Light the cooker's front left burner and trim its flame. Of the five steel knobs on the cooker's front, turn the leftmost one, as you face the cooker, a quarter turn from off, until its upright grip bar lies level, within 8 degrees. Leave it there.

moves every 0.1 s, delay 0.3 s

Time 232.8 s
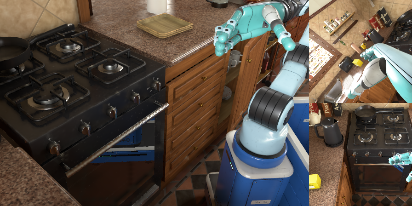C536 R550569394482521404402501519114t518487647i525624648m505625649r485625645l467623622e662585523

hold
R499501499501500500500t500503501i500496501m500496500r500496500l500497501
R498502499503499501500t500507501i500493501m500493500r500493500l500495503
R495505497506499502500t500510501i500490500m500490500r500490500l500493504
R491509495510498504500t500511500i500490500m500489500r500490500l500494503
R486514493516497505500t500510500i500490500m500489500r500489500l501494503
R482519491521496507500t500510500i500490500m500489500r500489500l500495502
R477523490526495508500t500511500i500490500m500489500r500489500l500494502
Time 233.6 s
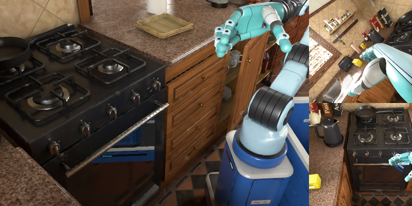C536 R549570394482525405402499518101t518496648i525614649m505616649r485616645l467617626e663583520

R473527488530495510500t500511500i500490500m500489500r500489500l500491502
R469531487533494510500t500510500i500489500m500489500r500489500l500490501
R467532487534494511500t500510500i500489500m500489500r500489500l500490500
R465534488535494511500t500509500i500495500m500495500r500495500l500490500
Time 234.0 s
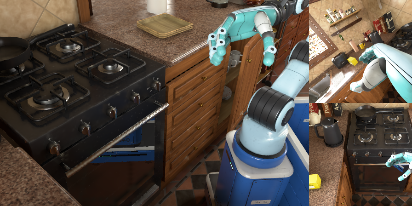C536 R543578391484548414402487511075t518509648i525602649m505602649r485602645l467608629e662573508

R463534489535494512500t500507500i500495500m500495500r500495500l500495500
R462534490535494512500t500502500m500497500r500497500l500494500
R461534491534494511500t500499500i500499500m500499500
R460535492534494511500t500506499i500495500m500498500
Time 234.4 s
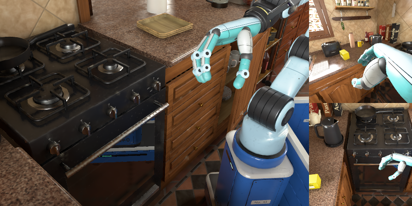C536 R533589388482574435404474497053t518520648i525591649m505591649r485591645l467596630e652564502

R459536493534494511500t500501500i500499500m500499500
R458537493535494512500t500505499i500497499
R457537495535494512500t500499500i500501500
R456538496535494512500i500501500
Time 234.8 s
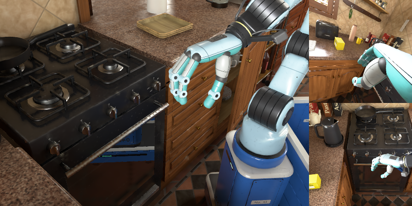C536 R519602386474591469409466477048t518522648i525588649m505589649r485589645l467590630e637554492

R455539498535493512500
R453540499535493512500
R452540501535494512500
R450541502534494512500
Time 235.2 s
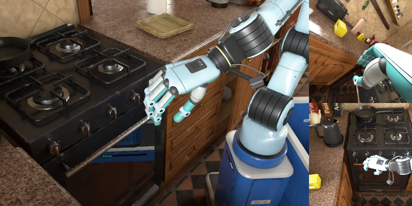C536 R503615386462592506416469456044t518525648i525587649m505588649r485589645l467590630e621549478

R449541504534494512500
R447542506535493512500
R446543508535493512500
R445543509535493512500
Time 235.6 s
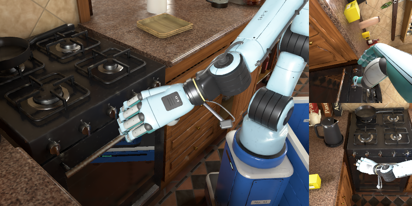C536 R486629387449577539424481438045t518525648i525587649m505588649r485588645l467590630e606547461

R444543511534493512500
R446541512532493512500
R450538513530494511500
R457532512525495509500
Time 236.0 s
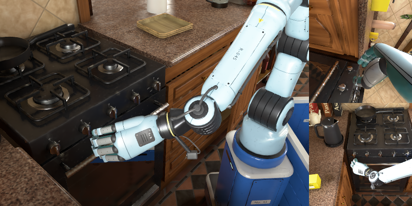C536 R466642391436547561431500428045t518524648i525587649m505588649r485588645l467590630e588552443

R464526511521496507500
R474518509515497505500
R482512506510497504500
R490506504
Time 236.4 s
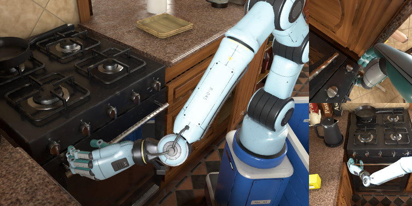C536 R448654395428515568435518427045t518524648i525587649m505588649r485588645l467590630e570562430

R495503502503499501500
hold
hold
hold
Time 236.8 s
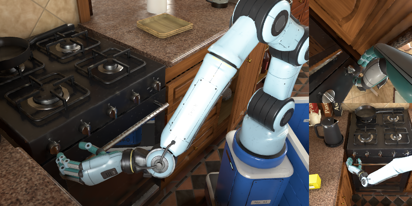C536 R440658397425501567436526428045t518525648i525587649m505588649r485588645l467590630e562568426

R492503503499500501500
R483507507
R473510512
R468510516
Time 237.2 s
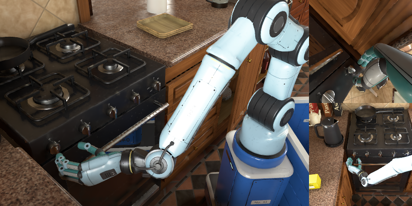C536 R440658397425500566436526428045t518524648i525587649m505588649r485588645l467590630e562568426

R469508517
R473505518t500501500i500498500m500498500r500498500l500498500
R480502515t500505500i500495500m500495500r500495500l500494500
R486500511t500508500i500491500m500492500r500491500l500491500
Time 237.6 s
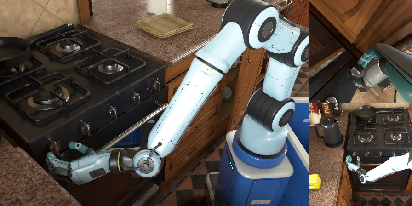C536 R431662401426500567435525428045t518524648i525587649m505588649r485588645l467590630e556571425

R493500506t500510500i500490500m500490500r500490500l500490500
Rt500502500i500498500m500499500r500494500l500495500
Rt501513497i500494498m500499499r500497500l500498500
Rt503526491i499488495m500496497
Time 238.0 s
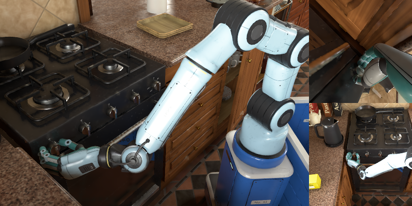C536 R424662406425500567435525428033t518530648i525581649m505581649r485582645l467583630e551573427

Rt504535487i499483494m500492497
hold
R500500499498500502500t503534487i500480494m500491497r500497500l500498500
R499500499494500505500
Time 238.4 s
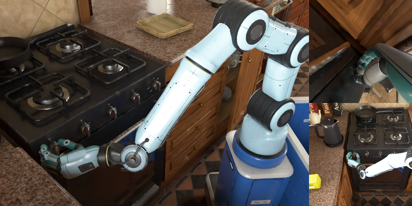C536 R423662407425500567435525428028t518533647i525579648m505579648r485577645l467579630e551573427

R499500499489500510500i499480494m501491497r500498500
R499500499483500515500
R499500499476500522500e489520495
R499500499471500527500
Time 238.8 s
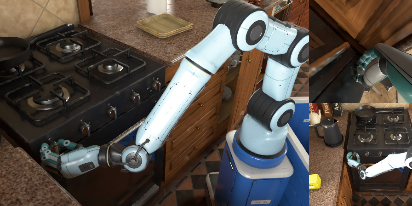C536 R423662407426500567435520427027t518534647i526579649m504579648r485575645l467578630e551573427

R498499498468500530500
R498499498467500531500
R499499498466500532500
R499499499466500532500
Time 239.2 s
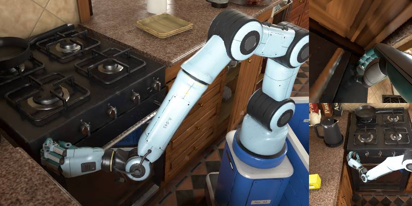C536 R423663406426501567435475428027t517534647i525579649m505579648r485574645l467577630e547582425

R499498499466500532500
R499498499468500531500
R499498499471501528500
R499498499476501524500
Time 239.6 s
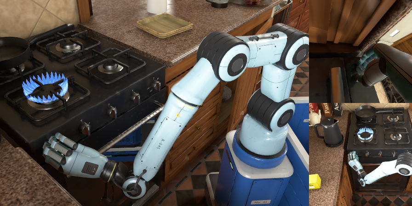C536 R423663406425501566450432446027t517534647i525579649m505579648r485574645l467577630e542592421

R500498499482501517500t505533487
R500498499488500512500
hold
hold
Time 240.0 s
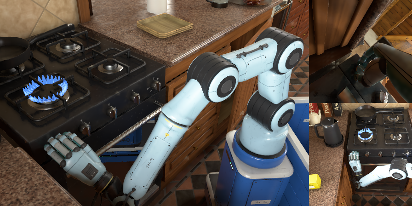C536 R423662406425500566478406476027t517534647i525579649m505579648r485574645l467577630e535606415

hold
R500498500
hold
Rt503526492i499485496m500493498
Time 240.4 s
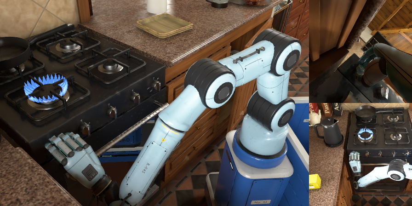C536 R423662406425500566483403481027t518534647i525579649m505579648r485574645l467577630e534608414

R500498499t501509498i500495499m500498500
R501498498t499500500i500501500m500501500
R503498497t500500499r500501500l500501500
R506499495t500501500i500502500m500502500r500502500l500502500
R512499491499501499500t500501499m500502500r500502500
R519497486498501498500t500500499i500503500m500504500r500504500l500504500
R529492480496500495500t500494499i500507500m500507500r500508500l500509500
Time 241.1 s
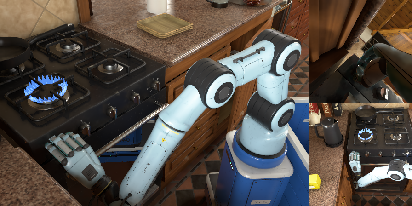C536 R423662406425500566483403481032t518530648i525579649m505579648r485575645l467577630e534608414

R537487476493500492500t500490500i500510500m500510500r500512500l500513500
R542482475491500490500t500489501i500512500m500512501r500513500l501513500
R543481477490500489500t500489501i500511500m500512501r500514500l501509500
R536484481491500490500r500510500l500509500
